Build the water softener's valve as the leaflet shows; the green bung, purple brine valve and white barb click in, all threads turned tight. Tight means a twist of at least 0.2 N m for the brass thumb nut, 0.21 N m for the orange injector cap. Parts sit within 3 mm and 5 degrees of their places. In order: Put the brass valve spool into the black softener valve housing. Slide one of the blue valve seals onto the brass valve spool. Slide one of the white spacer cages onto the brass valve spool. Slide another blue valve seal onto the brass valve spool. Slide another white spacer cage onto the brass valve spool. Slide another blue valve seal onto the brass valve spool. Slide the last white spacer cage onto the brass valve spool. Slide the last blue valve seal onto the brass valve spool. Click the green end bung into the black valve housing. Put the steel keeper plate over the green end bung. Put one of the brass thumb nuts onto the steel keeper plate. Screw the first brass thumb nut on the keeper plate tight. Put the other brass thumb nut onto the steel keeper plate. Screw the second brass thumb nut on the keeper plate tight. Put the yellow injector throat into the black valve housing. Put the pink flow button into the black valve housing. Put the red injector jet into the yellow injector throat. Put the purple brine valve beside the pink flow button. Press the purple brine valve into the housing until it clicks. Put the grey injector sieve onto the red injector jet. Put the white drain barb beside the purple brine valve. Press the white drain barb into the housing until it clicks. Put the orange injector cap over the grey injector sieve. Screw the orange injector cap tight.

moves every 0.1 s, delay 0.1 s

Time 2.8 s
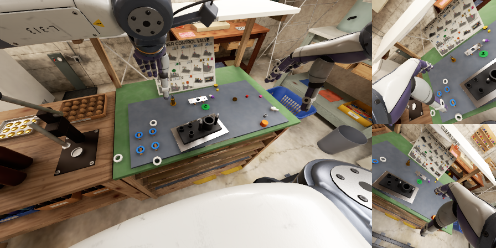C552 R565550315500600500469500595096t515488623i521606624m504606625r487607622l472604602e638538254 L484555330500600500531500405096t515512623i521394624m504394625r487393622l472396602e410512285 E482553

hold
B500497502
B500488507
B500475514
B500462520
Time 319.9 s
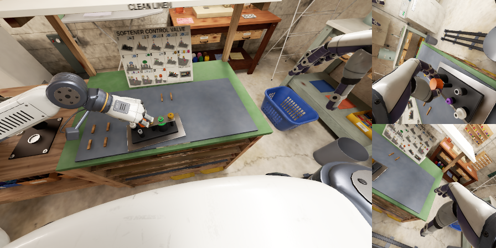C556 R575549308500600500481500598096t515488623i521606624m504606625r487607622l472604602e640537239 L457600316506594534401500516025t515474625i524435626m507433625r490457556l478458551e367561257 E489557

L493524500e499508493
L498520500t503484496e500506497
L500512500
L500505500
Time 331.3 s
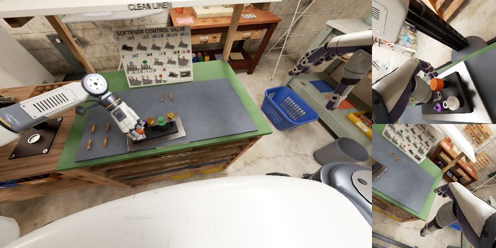C556 R575549308500600500481500598096t515488623i521606624m504606625r487607622l472604602e640537239 L451616316526594520441499581038t516480624i524427625m507427625r491460561l479460554e373563270 E489557

L503499498501446499500r500500502l500500504
L503499499501460499500t499500500
L502499500501480499500
hold
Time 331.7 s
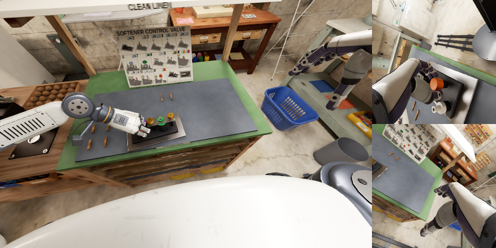C556 R575549308500600500481500598096t515488623i521606624m504606625r487607622l472604602e640537239 L452616316507594533403499523037t516479624i524427625m506427625r491460565l479461559e366561255 E489557

hold
hold
Lt500495500i500505500m500505500
hold
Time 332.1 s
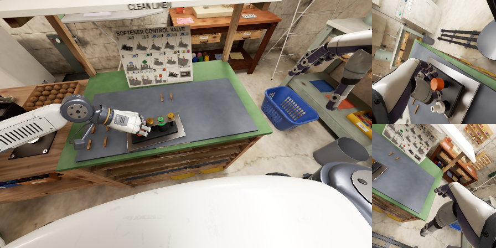C556 R575549308500600500481500598096t515488623i521606624m504606625r487607622l472604602e639537239 L452616316506594534402500518037t515479624i524427625m506427625r491460566l479461559e365561254 E489557

L500500500500501500500t500495500i500505500m500505500
Lt500501500i500505500m500505500
L501500500500502500500t500497499i499501499m500501499
L500500500500506500500t501485496i499506498m500505497r499500499l500500498
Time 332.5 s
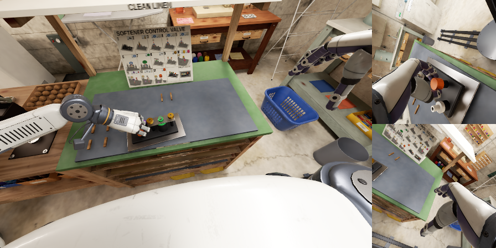C556 R575549308500600500481500598096t515488623i521606624m504606625r487607622l472604602e640537239 L452616316506594534402500519028t515476625i524433625m506433625r491460566l479461559e366561254 E489557

L498501500500524500500t503473492i498510497m500509496r500500497
L497500501499544500500t503469489i498513496m500512495l501500497
L498500501499557500500m500513495r500500497
L498500502499560499500i498515496m500514495r500500497l501499498
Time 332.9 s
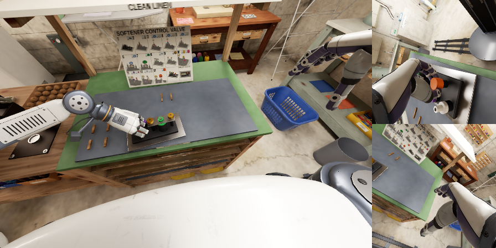C556 R575549308500600500481500598096t515488623i521606624m504606625r487607622l472604602e640537239 L451616317516594530412499548024t515473624i523434625m506434624r490460563l479461557e368563259 E489557

L499500502500561499500l501500498
L499500502500562500500r500500497l500500498e536499552
L499500503500562501500
L500500503500559501500r500499497l500500498e538489544
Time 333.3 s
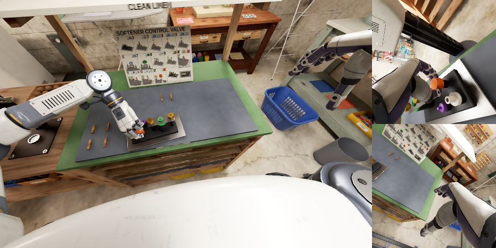C556 R575549308500600500481500598096t515488623i521606624m504606625r487607622l472604602e640537239 L451616317534594509475500597024t516473624i523434625m507435625r491460560l479460555e379566277 E489557

L500500502500540501500
L500500500500519501500t501472490i499513496m499512495l500499498e512489514
Lr499499499
L499500499
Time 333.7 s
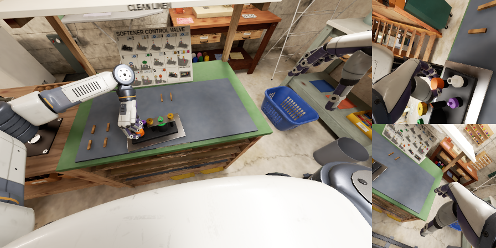C556 R575549308500600500481500598096t515488623i521606624m504606625r487607622l472604602e639537239 L451616317533594489531500595024t516473624i524434625m507435625r491459557l479460553e389563289 E489557

Lt500474491i498512496r499499499l500499499
L499500499501497501500t500485496i499507498m500507497
L499500498501493501500t500499500i500501500m500501500r501500500l500501500
L499500498501481501500t500502500i500498500m500498500l500501501
